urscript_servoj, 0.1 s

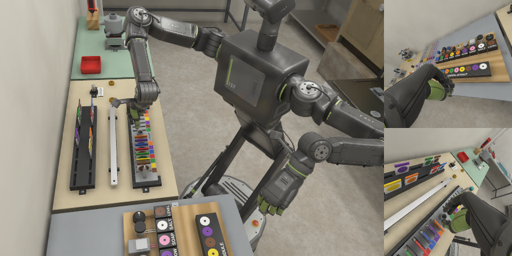R joints 111 32 -122 105 -83 97 -10, 428 -218 123, 2 10 -100, -23 -97 -10, 17, tips 15 30 125, 24 63 126, 6 63 125, -10 41 66, -21 39 59. L joints 72 96 -63 132 -106 66 -139, 382 364 206, 1 0 -100, -100 0 -1, 0, tips 15 -42 124, 24 -50 125, 6 -50 125, -10 -42 60, -22 -40 55. Torso joints 446. Base. Camera 920 558 947, -53 -51 -67, -75 66 9
servoj([1.9298, 0.5565, -2.1278, 1.8374, -1.4456, 1.6934, -0.1773]) # right
rq_move(209) # right
set_thumb([0.015, 0.030, 0.125]) # right
set_index([0.024, 0.063, 0.126]) # right
set_middle([0.006, 0.063, 0.125]) # right
set_ring([-0.010, 0.041, 0.066]) # right
set_little([-0.021, 0.039, 0.059]) # right
servoj([1.2592, 1.6707, -1.0917, 2.2995, -1.8433, 1.1567, -2.4327]) # left
rq_move(255) # left
set_thumb([0.015, -0.042, 0.124]) # left
set_index([0.024, -0.050, 0.125]) # left
set_middle([0.006, -0.050, 0.125]) # left
set_ring([-0.010, -0.042, 0.060]) # left
set_little([-0.022, -0.040, 0.055]) # left
set_torso([0.446])
set_base([0.000, 0.000, 0.0000])

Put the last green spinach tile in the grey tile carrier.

servoj([1.9932, 0.6725, -2.2121, 1.8763, -1.6380, 1.6213, -0.5022]) # right
rq_move(207) # right
set_middle([0.006, 0.064, 0.125]) # right
set_ring([-0.010, 0.041, 0.065]) # right
servoj([1.2618, 1.6670, -1.0882, 2.2987, -1.8416, 1.1629, -2.4324]) # left
set_thumb([0.015, -0.044, 0.123]) # left
set_index([0.023, -0.049, 0.125]) # left
set_middle([0.006, -0.049, 0.124]) # left
set_little([-0.021, -0.040, 0.055]) # left
set_torso([0.445])
set_base([0.000, 0.000, -0.0001])
